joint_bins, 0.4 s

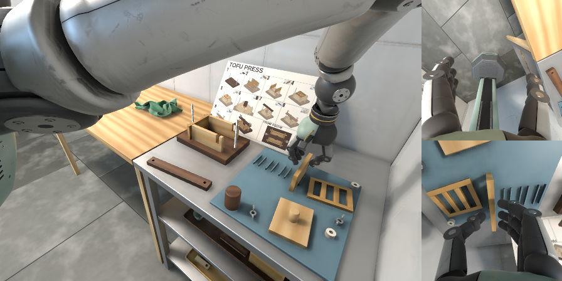R joints 45 123 -78 96 -50 17 37, 207 -749 104, 15 -9 -98, 79 61 6, 22, tips 0 -20 145, 23 19 147, 0 19 146, -23 19 147. L joints 118 8 -109 99 -71 25 -90, 485 -12 189, 0 0 -100, 0 -100 0, 126, tips 0 76 145, 23 -74 147, 0 -74 147, -23 -74 147. Torso joints 717. Base. Camera -195 -368 483, 81 -19 -55, -22 -97 0

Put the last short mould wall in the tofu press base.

129 120 118 126 137 122 128 44 128 128 128 128 128 128 128 128 128 128 128 128 128 128 128 128 128 128 128 255 128 128 128 128 128 128 128 128 128 128 128 128 128 128 128 128
